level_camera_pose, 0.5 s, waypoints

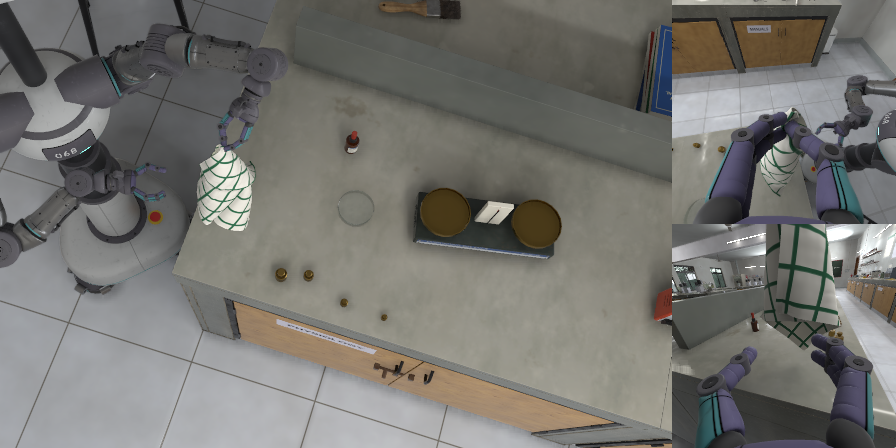R -247 1609 593, 100 0 3, 3 0 -100, 44, tips 0 -28 96, 8 27 97, -8 27 97. L -89 1347 575, -42 59 -69, -85 0 52, 0, tips 0 6 96, 8 -3 97, -8 -2 97. Camera 2622, 8 95 30, 100 -9 0
R438902398600500503503500400044t500500500i500500500m500500500 L478837394458559431415500552000t500500500i500500500m500500500

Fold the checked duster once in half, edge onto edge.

R439902401600500500500500400045i500499500m500499500 L478837394459559430414501551000t500492497i500506497m500506497
